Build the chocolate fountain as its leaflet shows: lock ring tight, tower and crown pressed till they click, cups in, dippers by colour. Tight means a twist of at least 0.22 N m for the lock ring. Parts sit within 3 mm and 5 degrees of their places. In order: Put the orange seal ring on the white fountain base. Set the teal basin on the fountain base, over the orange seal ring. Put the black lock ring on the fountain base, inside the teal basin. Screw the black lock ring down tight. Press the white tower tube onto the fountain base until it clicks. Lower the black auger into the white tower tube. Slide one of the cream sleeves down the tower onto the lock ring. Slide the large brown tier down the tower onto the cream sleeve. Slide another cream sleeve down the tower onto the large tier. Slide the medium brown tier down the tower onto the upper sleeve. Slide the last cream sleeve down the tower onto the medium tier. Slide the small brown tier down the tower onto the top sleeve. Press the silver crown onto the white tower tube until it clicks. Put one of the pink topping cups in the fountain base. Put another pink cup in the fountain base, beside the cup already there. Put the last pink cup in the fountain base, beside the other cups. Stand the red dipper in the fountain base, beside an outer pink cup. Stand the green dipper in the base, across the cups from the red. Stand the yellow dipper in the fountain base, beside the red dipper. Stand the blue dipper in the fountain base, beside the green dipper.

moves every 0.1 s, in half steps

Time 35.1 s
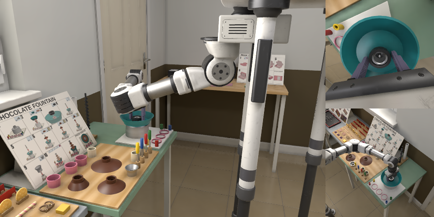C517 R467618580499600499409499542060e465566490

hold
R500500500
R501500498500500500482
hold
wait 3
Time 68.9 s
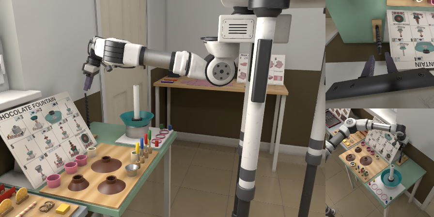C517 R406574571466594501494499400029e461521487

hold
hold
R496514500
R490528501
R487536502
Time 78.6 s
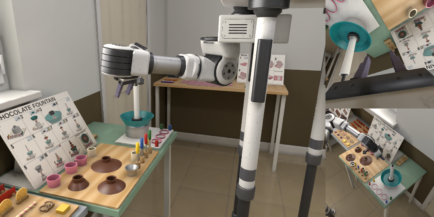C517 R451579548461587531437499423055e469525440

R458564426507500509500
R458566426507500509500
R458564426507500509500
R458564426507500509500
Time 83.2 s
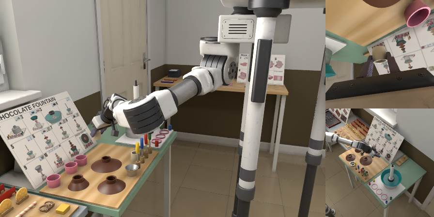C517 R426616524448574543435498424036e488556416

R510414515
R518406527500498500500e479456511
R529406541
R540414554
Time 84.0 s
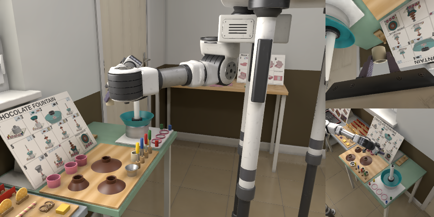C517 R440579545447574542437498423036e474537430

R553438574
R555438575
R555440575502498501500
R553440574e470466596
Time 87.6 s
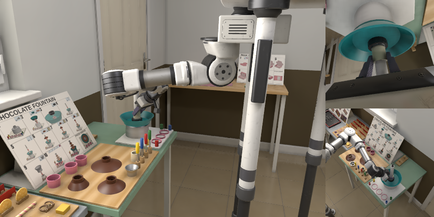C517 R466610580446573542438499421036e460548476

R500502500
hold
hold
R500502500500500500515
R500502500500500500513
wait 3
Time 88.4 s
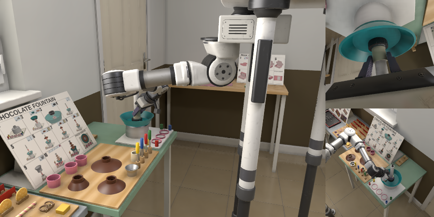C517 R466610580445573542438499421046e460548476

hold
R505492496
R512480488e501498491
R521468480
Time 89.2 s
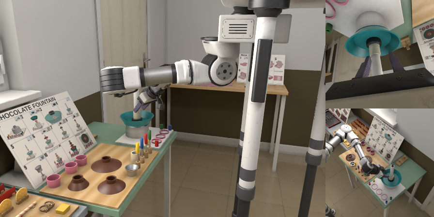C517 R468602569446573541438498421050e461543465

R439518415e528486384
R437520415498502499500e534486385
R438522416498502499500
R443524412
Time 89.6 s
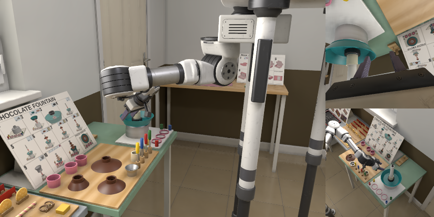C517 R455606551448574542437499423054e468539441

R450524409499500497500
R462524405498500496500
R472524399
R485524397498502499500
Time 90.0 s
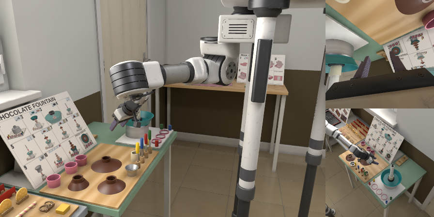C517 R447611529449576541436499423054e480534421

R494524398498502499500
R501524398498502499500e576482432
R505526398e589506430
R504528404499500497500e593526435
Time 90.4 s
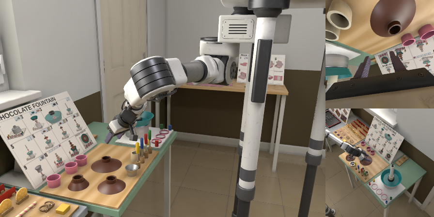C517 R447617507450576541435498424054e497531405

R500532414498502496500e584530446
R494534436e556524469
R490532466
R490524489
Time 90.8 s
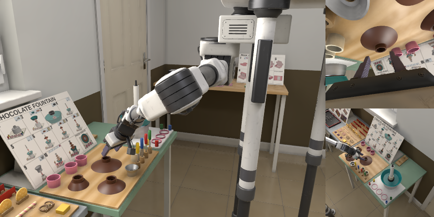C517 R446624493452578541434499424054e510536398

R495510497
hold
R500500500
hold
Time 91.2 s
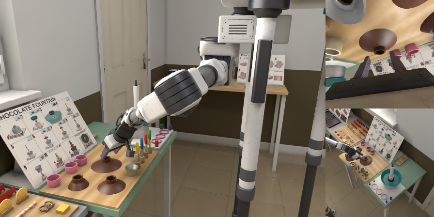C517 R445625492452578540435499424054e510537398

R496504502
R493512508
R488520512e489528507
R486524515e494544506
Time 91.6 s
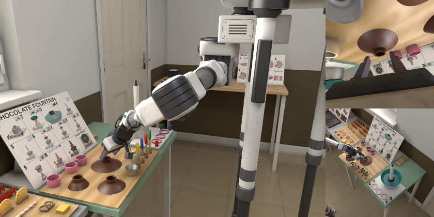C517 R444628494452578540435499424054e508540399

R486524512e500548504
R488520509e496534507
R491512507e493518508
hold
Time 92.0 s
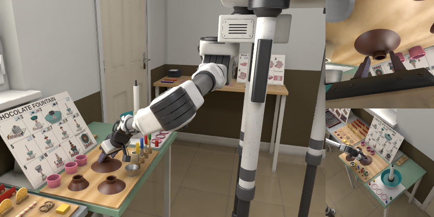C517 R441632496452578540435499424054e507548400

hold
R500500500498500499470
hold
R500500500500500500500
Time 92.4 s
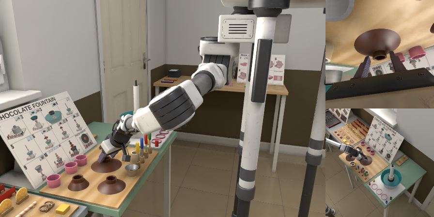C517 R441632496452578540435499424054e506547400

hold
hold
hold
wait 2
R500498500
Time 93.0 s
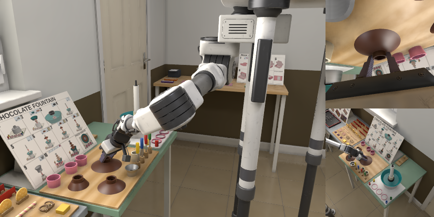C517 R441632496452578540435499424037e507548400

R500482500
R500462500
R500438500
R500424500
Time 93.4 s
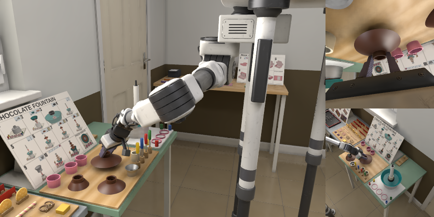C517 R441627496452578540435499424037e506540400

R500434500
R500456500
R500478500
hold
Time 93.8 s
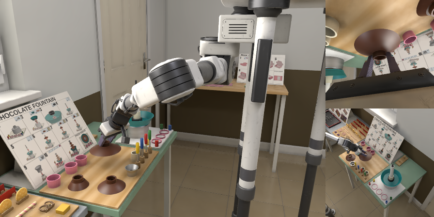C517 R441614496452578540435499424037e506530400

hold
hold
R500482500
R499460502500498500500
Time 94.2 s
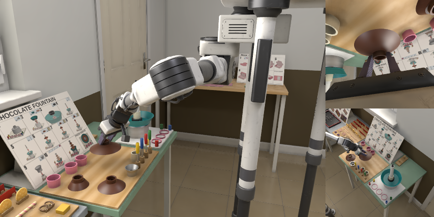C517 R441611496452578540435499424037e507529400

R499434506e504448505
R499416518
R497408536
R496410556
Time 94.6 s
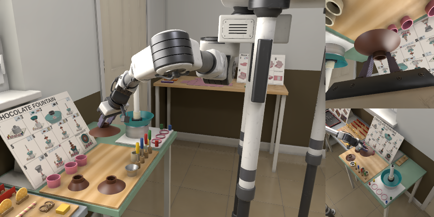C517 R441593502452578539435499424037e506515402

R494422576
R492434586500498500500
R491442593e431510549
R492448595e429516555
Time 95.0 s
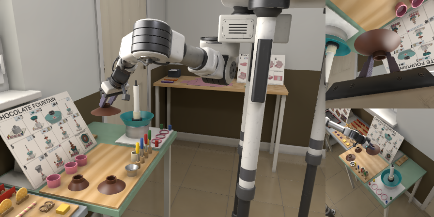C517 R439580518451578539436498423037e494508413

R496450596e434496567
R505448596e440482576
R515448595e441506572
R523448593502498501500e446506575
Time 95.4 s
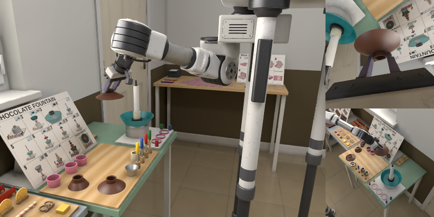C517 R440568540451578539436499423037e480508428

R532448590e457482579
R543448587e460486581
R554448581e462500582
R558450579e468494584
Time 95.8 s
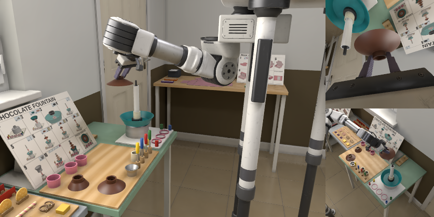C517 R450556561451578539437499422037e471506446

R560456576e470504592
R560464576500498500500e476500595
R555486571e485492591
R550510560
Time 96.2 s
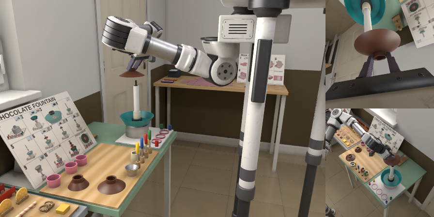C517 R463550577450578538438499422037e465505466

R531526537
R511530516
R502522504
hold
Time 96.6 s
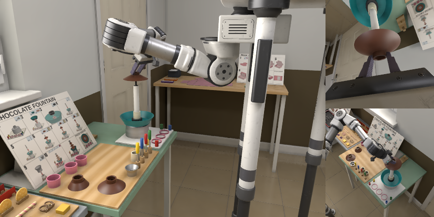C517 R466555581450578539438499422037e464506473

R501500498
hold
hold
R500500500500498500500
R500508500
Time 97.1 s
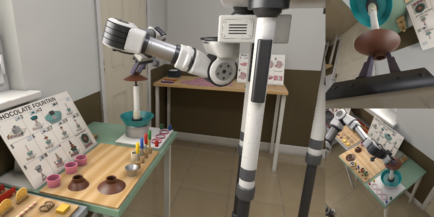C517 R466556580450578538439499421037e464506473

R500520500
R500530500
R500538500
R500540500
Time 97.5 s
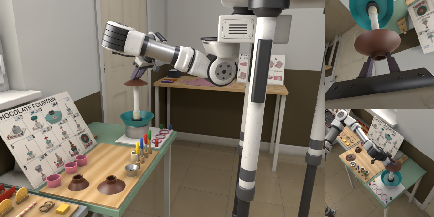C517 R466563580450578538439499421037e464508474

R500536500
R500528500
R501520498
R500516500
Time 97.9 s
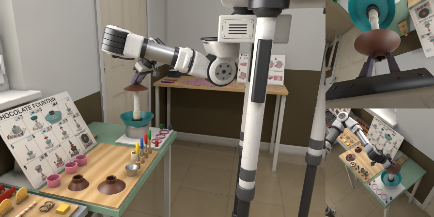C517 R466568580450578538439499421037e463511474

R500518500
R500528500
R500542500
R500554500e491536507
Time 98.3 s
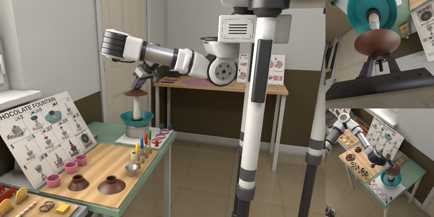C517 R466576580450578538439499421037e462514475

R500560500
R500564500
R500564500
R500564500
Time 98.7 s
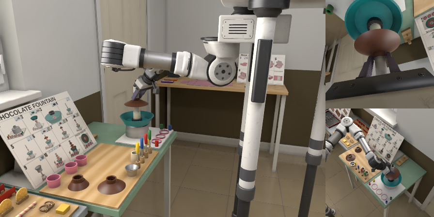C517 R466590580450578538438499421037e460523477

R500562500
R500556500
R500544500
R500532500
